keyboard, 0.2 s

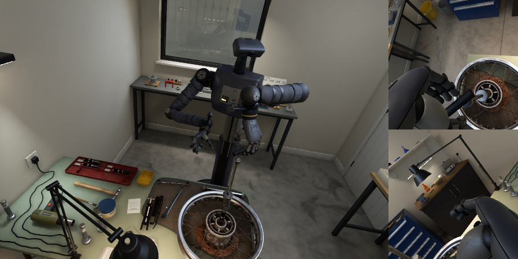R 131 714 921, 38 25 -89, -92 0 -39, 75, tips 15 2 124, 24 92 126, 6 92 125, -10 41 65, -22 39 59. L 246 526 710, -19 94 28, -52 -34 78, 34, tips 15 -22 124, 21 -71 125, 4 -71 126, -12 -72 121, -27 -74 109. Base. Camera 1157, 6 54 84, 99 -11 0

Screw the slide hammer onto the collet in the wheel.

R> x1 L> f10 q3 x1 thumb 0 -1 0 index 0 1 0 middle 0 1 0
